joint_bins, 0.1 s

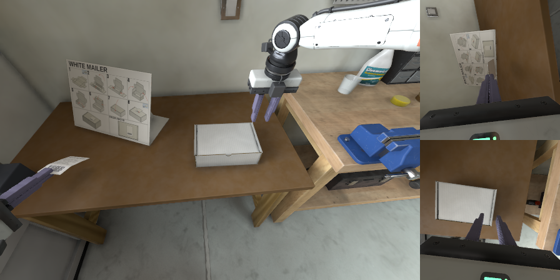R joints 112 25 -123 75 112 -69 40, 580 -178 197, 10 0 -99, 4 -100 0, 36. L joints 66 108 -121 114 -98 -34 83, 400 485 137, 95 -12 -30, -30 3 -95, 0. Torso joints 387. Base. Head 0 49. Camera 148 -1 573, 66 0 -75, -1 -100 0

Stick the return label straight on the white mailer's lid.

128 128 128 128 128 128 128 72 130 120 125 139 155 125 98 0 128 128 128 128 128 128
